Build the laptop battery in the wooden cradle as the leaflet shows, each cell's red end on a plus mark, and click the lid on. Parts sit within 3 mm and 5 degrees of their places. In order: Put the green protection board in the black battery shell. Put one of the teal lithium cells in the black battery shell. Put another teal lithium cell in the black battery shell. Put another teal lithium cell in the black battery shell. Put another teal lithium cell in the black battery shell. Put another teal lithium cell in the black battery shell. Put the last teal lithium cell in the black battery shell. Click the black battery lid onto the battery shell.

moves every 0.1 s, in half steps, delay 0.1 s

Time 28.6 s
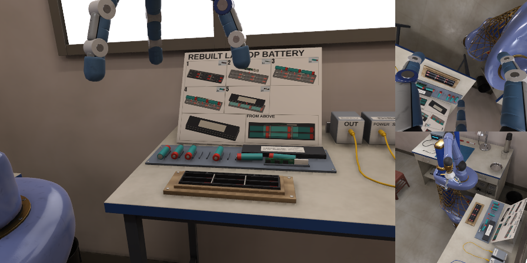C519 R491508335500600499403500525142t500418647i571541647m429541647e413437314

hold
B500496500
B500486500
B500475500
B500467500
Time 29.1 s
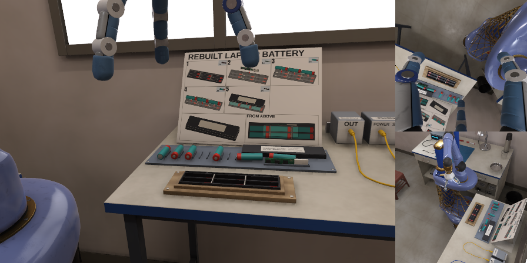C519 R495508334500600499403500525142t500418647i571541647m429541647e415437313

B500465500
B500469500
B500478500
B500489500
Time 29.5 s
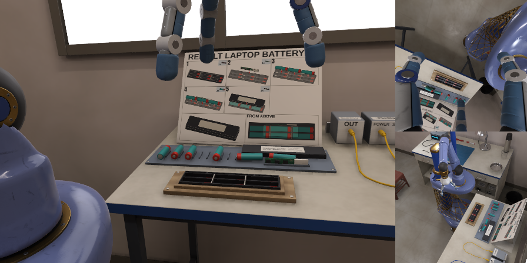C519 R509509330499600499403500525142t500418647i571541647m429541647e429437310

hold
hold
hold
R509506515500510500500t500502500i498499500m502499500
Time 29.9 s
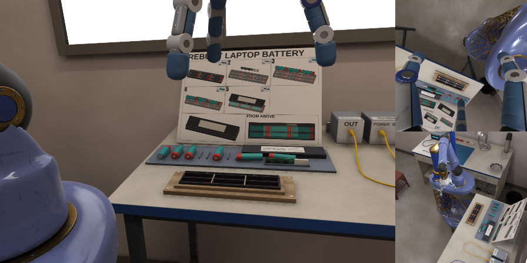C519 R510508330500600499403500525142t500418647i571541647m429541647e432437309

R517514531500522500500t500508500i493496500m507496500
R526522546500538500500t500512500i490494500m510494500
R530526555500552500500t500511500i491495500m509495500
R531528557500560500500t500508500i491495500m509495500
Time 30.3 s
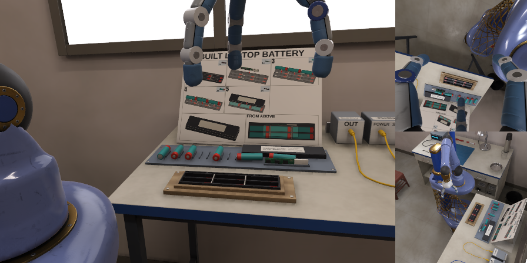C519 R515512337499600499411500546127t500429647i562536647m438536647e436435317

R532526555502562500500t500506500i491495500m509495500
R529524550502562499500t500505500i491495500m509495500
R527524548500562498500t500505500i491495500m509495500
R523522547500560500500t500507500i491495500m509494500
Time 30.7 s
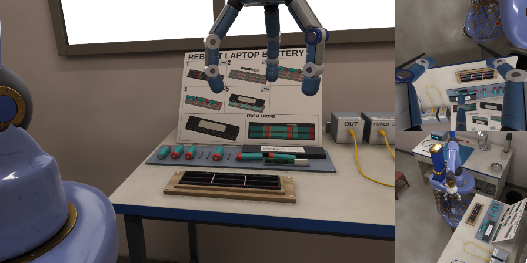C519 R521518349499600499443500582105t500437647i551530647m449530647e444434332

R524520545502560499500t500508500i491494500m509494500
R524520543502560499500t500508500i490494500m510494500
R523520541502562500500t500508500i490494500m510494500
R523520541500562500500t500508500i489494500m511494500
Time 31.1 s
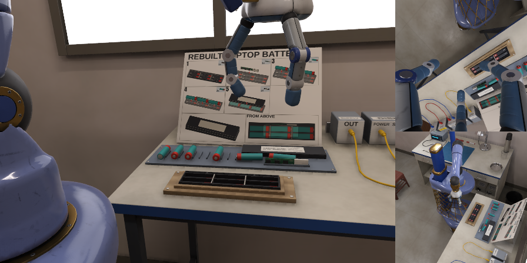C519 R526523359499600500486500599081t500447647i540523647m460523647e450435344

R521518540500562498500t500508500i489494500m511494500
R521518540502562499500t500511499i489494499m511494499
R519518538502560500500t500512499i489493499m512494499
R522518536500560500500t500512500i489493500m511494500e516520551
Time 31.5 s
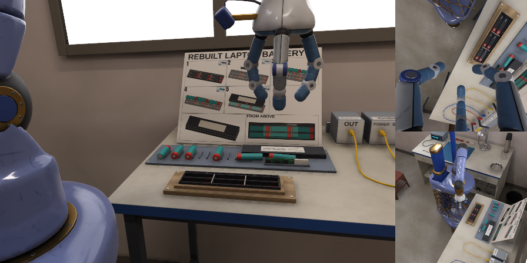C519 R531527368499600500534500594053t500459647i527516647m473515647e455438355

R520518536500562500500t500512500i491495500m509495500e514522551
R520518536502562499500t500512500i495498500m504497500e515522547
R520516536502560499500t500512500i497499500m503498500
R520516536500560500500t500503499i494497498m506497498
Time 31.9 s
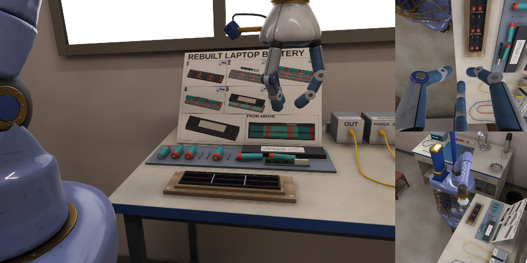C519 R536531376500600500573500568028t500474646i517510647m483510647e459443366

R521518538500562500500t500510495i483490491m517490491
R519518538500562500500t500503500i501500500m499500500
R520518536502562500500t500507498i495497497m505497497
R520518536502560499500t500496503i509505504m491505504
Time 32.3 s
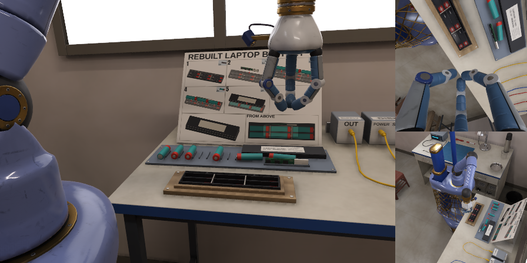C519 R540535385499600500597501526011t500482645i510506644m490505644e462450376

R520518536500560498500t500498502m494504503
R519518538500562500500
R521518538500562500500e515542541
R521518538502562500500e513542538
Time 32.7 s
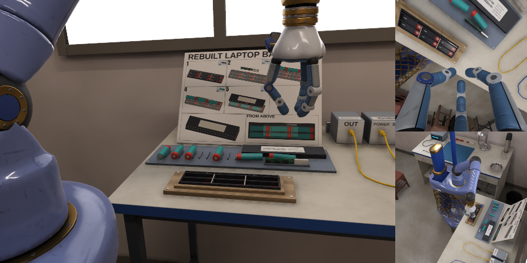C519 R545539393499600499598500479021t500481647i516509646m484509646e466457384

R521520540502562499500
R521520538500560498500
R523520541500562500500
R524520543502562500500
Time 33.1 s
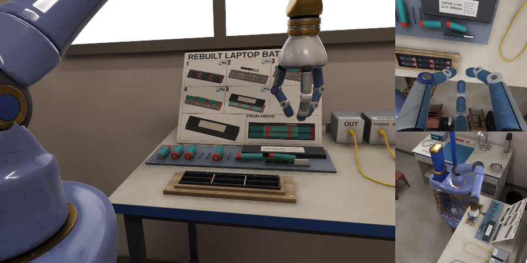C519 R550544402500600499577500436022t500481647i516509646m484509647e470467392

R522522543502562500500
R522526543500562500500
R523532541500562498500
R521546532502560499500e518550519
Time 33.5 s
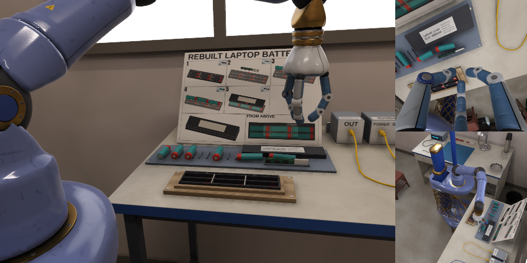C519 R555549411499600499538499408022t500481647i516509646m484510647e475477396

R513558524502560500500
R508568516500560500500
R504568507500554498500
R501556502502538499500
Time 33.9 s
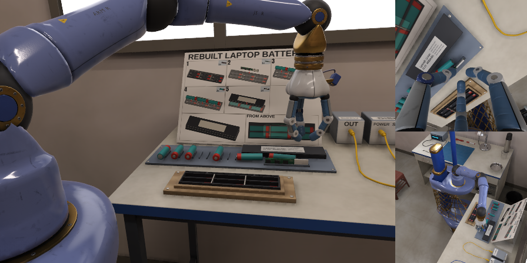C519 R558563416499600499494499400022t500481647i516509646m484510647e479488400

R500540500502522500500
R500520498500510500500
hold
hold
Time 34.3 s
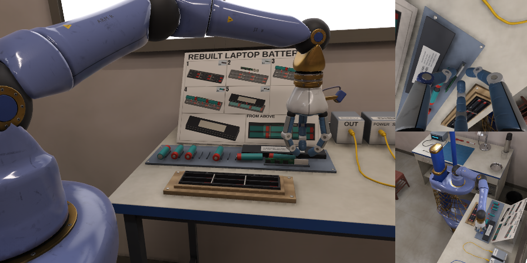C519 R558570416499600500478500402022t500481647i516509646m484510647e480492402

hold
hold
R496516499
R495532497
R497532497
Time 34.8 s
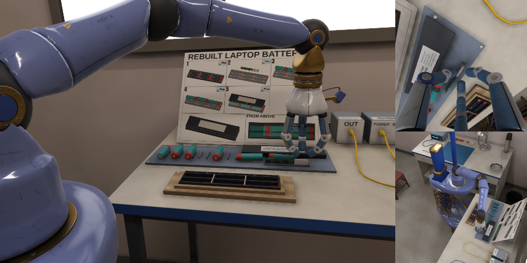C519 R557572416500600500479500402022t500481647i516509646m484510647e479493402

R498524500
R500512500
hold
hold
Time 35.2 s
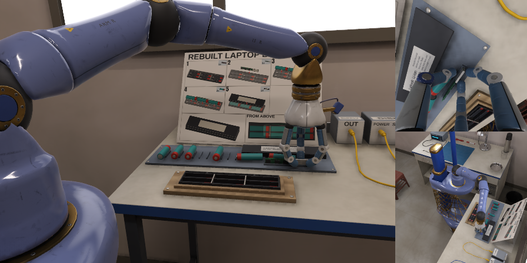C519 R557577416500600500479500402022t500481647i516509646m484510647e480495403

R500500500t500503500i498499500m502498500
Rt500505500i496498500m504497500
Rt500505500m504497500
Rt500505500i496498500m505497500
Rt500505500i496498500m505497500
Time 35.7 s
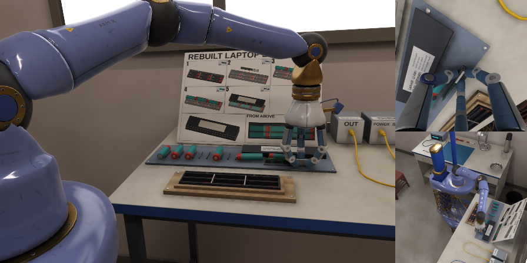C519 R557577416500600500479500402014t500485647i514508646m487507647e480495403

Rt500505500i496498500m500500499
Rt500501500i496497500m499500499
Ri495497499
Ri495496499
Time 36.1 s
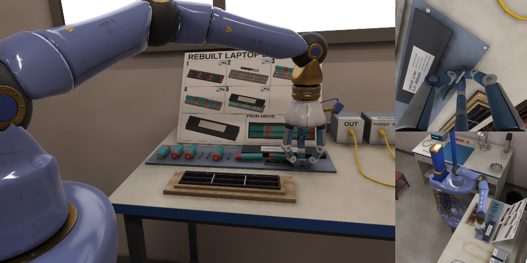C519 R557577416500600500479500402008t500489647i510507647m489507647e480495403

Ri495495499
Rt500502499i498497499m501499500
Rt500506498i495495496m505497498
Rt500509496i491493493m509495495
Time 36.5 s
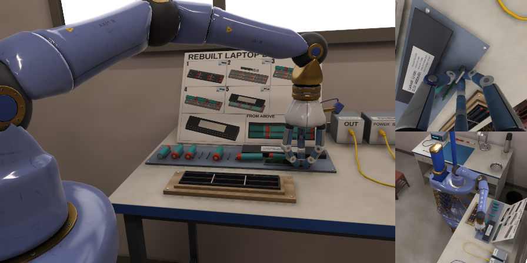C519 R557577416500600500479500402007t500488647i507506648m488507647e480495403

Rt500510495i489491492m510494494
Ri491491493
Rm507494496
hold
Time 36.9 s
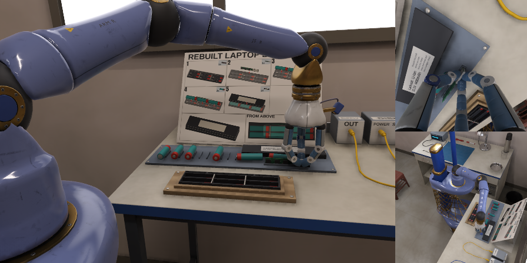C519 R557577416500600500479500402002t500491646i505506646m492506645e480495403

Ri493490495
hold
R500498500
R500484500
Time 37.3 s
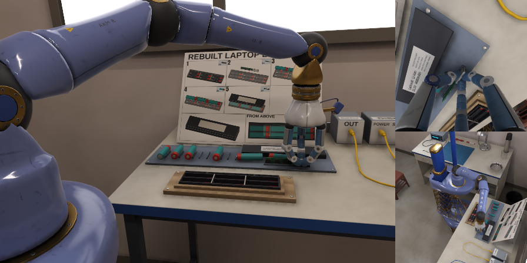C519 R557577416500600500479500402002t500490646i505506646m492506645e480495403

R496464499e492486500
R483448492e475470502
R465442485502500499500e458452504
R435458471504500499500t500510495i494491495m506494496e434442508
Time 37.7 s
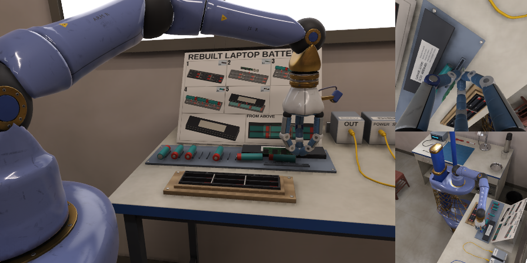C519 R554568415500600500479500402002t500490647i504505646m492505645e477491403

R409478461504500501500
R398494456504500501500
R400504455502500500500
R413516460502500500500
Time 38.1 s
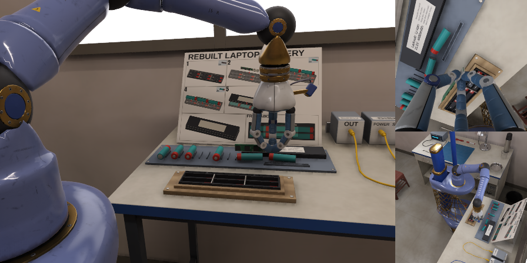C519 R535564406501600505479505402002t500490647i504505646m492505645e460477404

R432528469e452482501
R457532481500500502500e474500506
R480530491
R493520496
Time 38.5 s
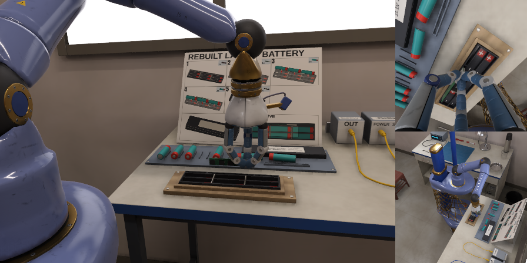C519 R522570400501600506479506402001t500490647i504505646m492505645e449471403

Rt500508496i491493494m508496496
Ri491494494m508497496
hold
R498506500500500500500
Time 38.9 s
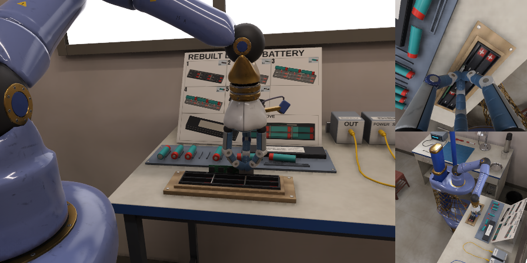C519 R521571400501600506479506402000t500493645i504504646m492504645e449472403

R499506498504500499500
R500506498506500500500
R500506498511500499500
R499506498516500496500
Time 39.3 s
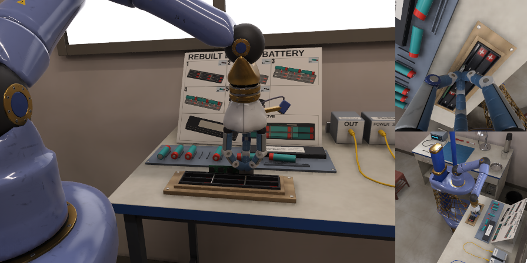C519 R521571400502599510479510403000t500493645i504504646m492504645e449471402

R499506496517500496500
R499506496517500496500t500505497i492494494m507496496
R500506498517500496500
R500506498517500496500
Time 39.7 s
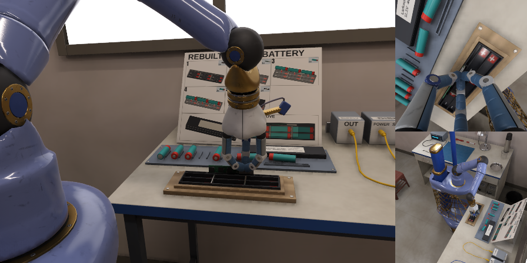C519 R521571399505597523480524405000t500493645i504504645m492503645e452466398

hold
Rt500507498
hold
Rt500507497
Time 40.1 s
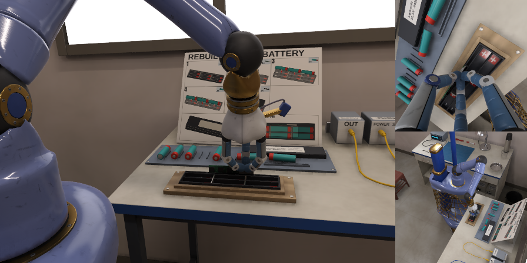C519 R521571399506595529480530407000t500493645i504504645m492503645e454463396

hold
R500504500504500499500m508496496
R500504498509500498500
R501506496513500497500
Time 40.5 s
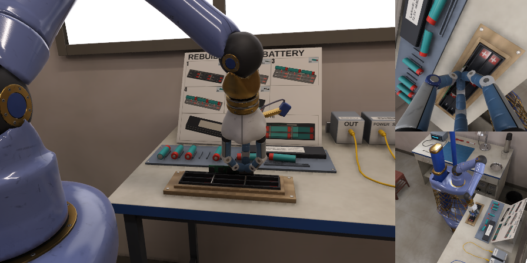C519 R521571399507595532480532408000t500493645i504504645m492504645e454463395

R500506498516500496500
R501504496517500496500
R501504496519500497500e525500492
R501504496519500497500
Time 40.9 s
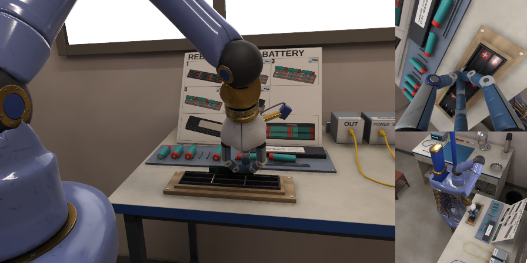C519 R521572399509590543481544412000t500493645i504504645m492504645e458461392

R500504498517500496500
R500504498511500497500t500502501i499498501m501500502
hold
Rt500503501m503499501
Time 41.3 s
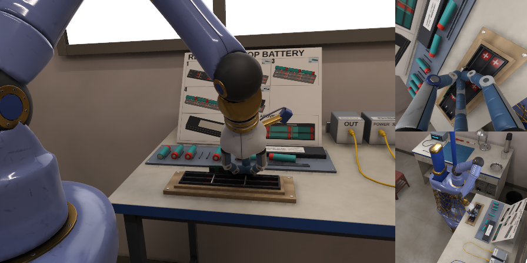C519 R521572398512584552483554417000t500492647i505505647m492504646e462461390

Rt500501499i499498499m502500499
Rt500505497i494495496m506497496
Rt500507496i492494495m508496495
hold
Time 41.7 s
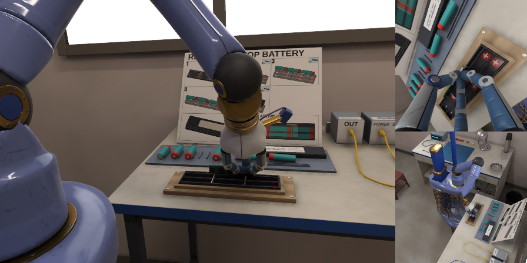C519 R521572398512584552483554417000t500492647i505504647m493504646e463461390

R500502500
hold
R500500500
hold
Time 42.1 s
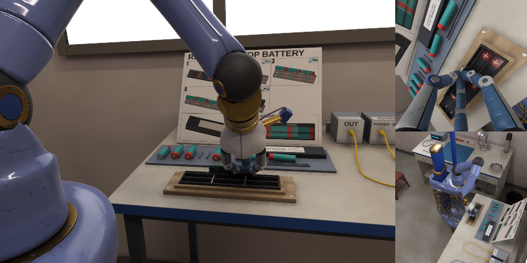C519 R521572398512584552483554417000t500493647i505504647m493503646e463461390

Ri492494495m508496496
Rt500508496i491494494m509495495
Ri489493493m510495494
Rt500509495m511495493
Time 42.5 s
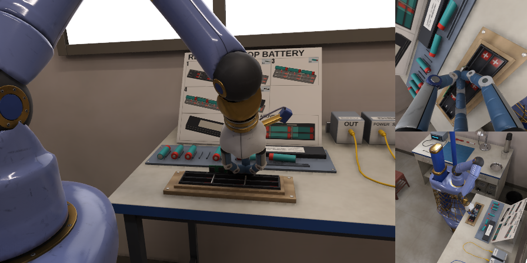C519 R521572398512584552482554417000t500493647i505504647m493503646e462461390

R502500500t500506496i493495494m507497495
R502496500t500498499i501500498m500501499
R501496502498500501500t500493500i508503500m495504501
R499498504493500502500t500492501i508504501m494504501
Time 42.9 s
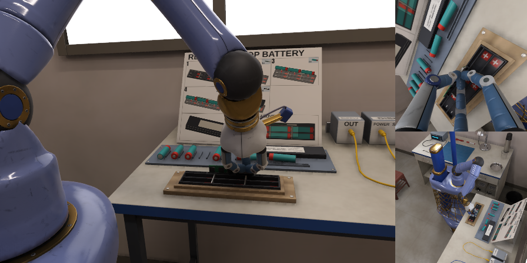C519 R521571398511585552482553417001t500491646i506504646m492504646e462461390

R499498504489500503500i506503501
R499498506484500504500
R498500508480500505500
R496500509476500504500
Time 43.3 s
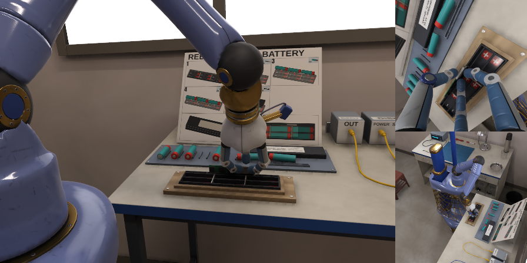C519 R521571399509590543481544412014t500484647i513507647m487507647e459460391

R494502509472500505500
R491502510470500505500
R489502510472500503500
R485504509474500504500
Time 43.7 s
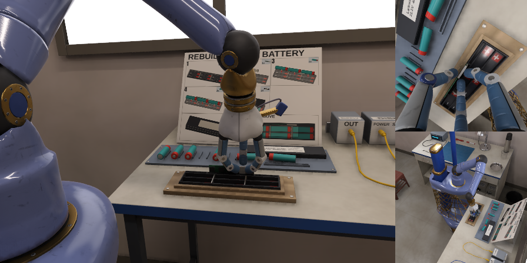C519 R519572400506597524480524405015t500484647i513508647m487508647e452463396

R484506506478500505500e470530530
R482506506482500506500
R484502506487500503500
R486502505489500501500
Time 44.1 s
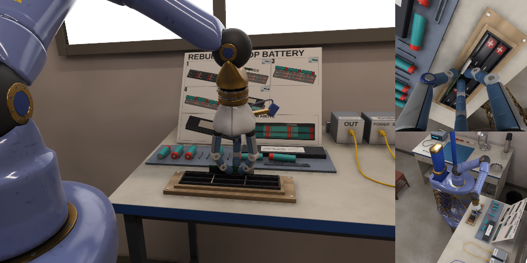C519 R516573401502600509479509403015t500484647i513508647m487508647e445468402

R491502504
R493500502498500501500
hold
hold
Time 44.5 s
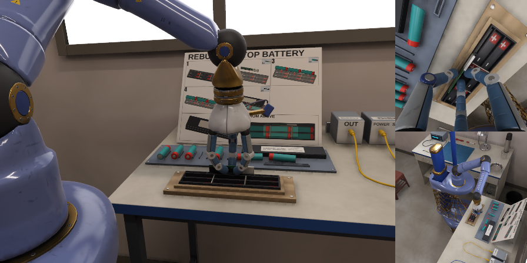C519 R514573402502600504479505402015t500484647i513508647m487508647e443470403

hold
R500502500498500501500t500506500i495497500m504498500
R500502500494500500500
Rt500506500i495497500m505497500
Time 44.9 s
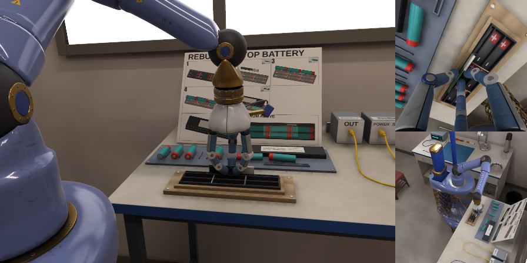C519 R514573402501600503479503402010t500487647i511506647m488507647e443470403

Rt500501499i499499499m505497499
Rm505497499
Rm505496499
Rt500504499i497498499m502498499
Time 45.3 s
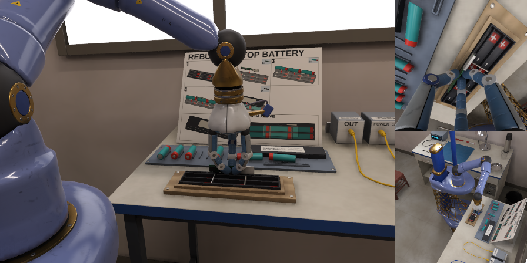C519 R514573402501600502479502402005t500488647i509506647m493505647e442471404

Rt500508497i493495497m505496497
Rt500511495i489493494m508494494
R499496498t500511495i490493494m509493493
R499494498500498500500
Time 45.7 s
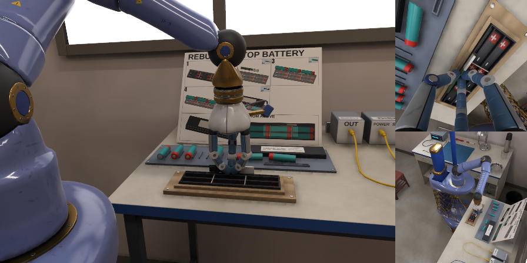C519 R514573402501600502479502402002t500489647i507505646m494505646e442471404

R497496497498494500500t500510495i492493495
R497500497498494500500
R497500497
hold
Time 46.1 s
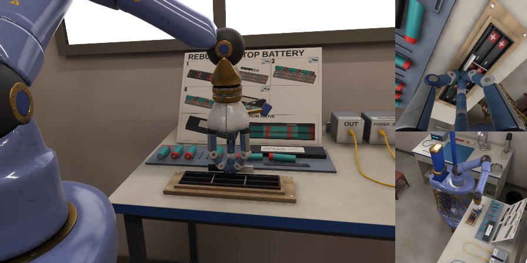C519 R513572401502600501482501402001t500490647i506505646m494505646e441470403

hold
hold
R500500500505502497500
R500500500508502494500
R500502498i493492495m508492494
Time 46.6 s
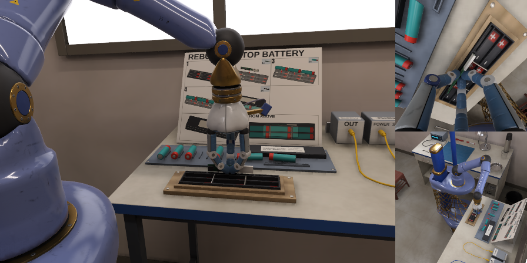C519 R513572401502600502481503402001t500490647i506505646m494505646e441470403

R500506500
R502510500500502500500
R502508500
R500504500
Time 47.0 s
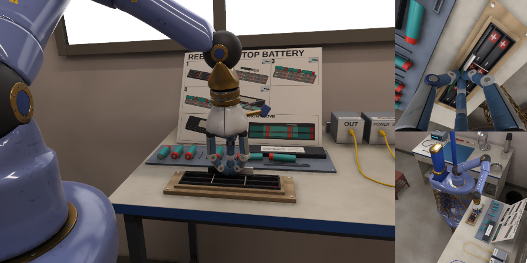C519 R513574401504600504481505402001t500490647i507505646m494505646e441469403

hold
hold
R500504500t500505498i497496498m503496498
Rt500501500i499500500m501500500
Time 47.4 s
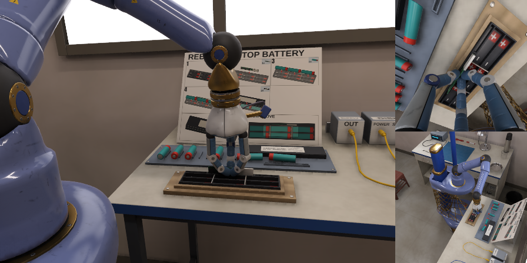C519 R513574401504600504480505402001t500489647i507504646m494504646e441470403

Rt500499500i501501500m499501500
R500502500t500499499i502501500m498501500
R500496500t500499499i503502500m497502500
R500488500t500498499i503502500m497502500
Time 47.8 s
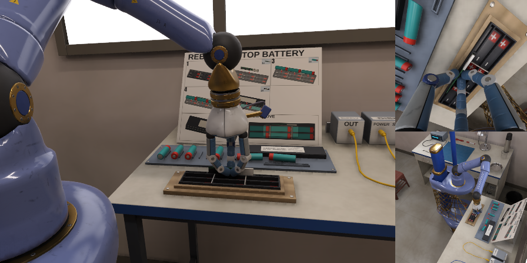C519 R513574401504600504480505402005t500486648i508505646m493505645e441470403

R501476502t500492499i508504500m491505500
R504466507t500488500i512506501m487507501
R514460526504498501500t500489500i512506501m487507501
R529460548506496501500t500494500
